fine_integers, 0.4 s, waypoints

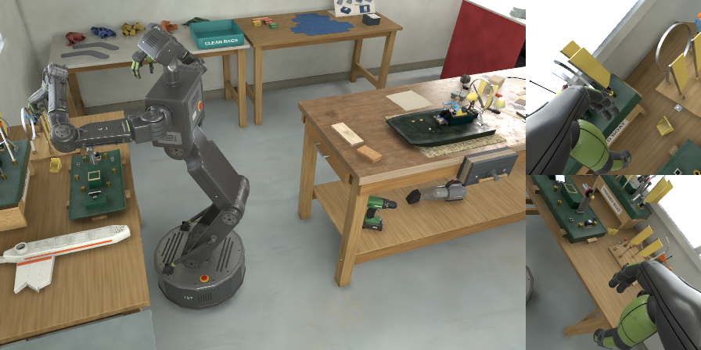R 303 -358 293, 0 1 -100, 58 82 1, 64, tips 15 7 124, 24 86 125, 6 87 126, -10 41 66, -21 39 59. L 540 146 322, 1 0 -100, -99 -15 -1, 54, tips 15 -12 124, 24 -81 125, 6 -81 126, -10 -40 66, -21 -39 60. Base. Camera -568 1549 1231, 10 -78 -62, -99 -14 1
30295,-35840,29344,-9534,-29888,-147,6426,1504,710,12444,2372,8619,12523,585,8654,12567,-969,4053,6556,-2104,3944,5924,53973,14617,32168,-23797,20445,-141,5372,1471,-1238,12426,2380,-8100,12533,642,-8120,12563,-996,-4021,6569,-2110,-3897,5957,0,0,0

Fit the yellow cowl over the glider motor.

30287,-35824,29341,-9530,-29889,-150,6470,1516,794,12447,2368,8620,12526,583,8748,12571,-971,4052,6563,-2165,3943,5934,53958,14630,32180,-23794,20442,-149,5289,1456,-1277,12445,2418,-8097,12538,640,-8179,12516,-1003,-4026,6508,-2113,-3901,5979,6646,-9492,-842
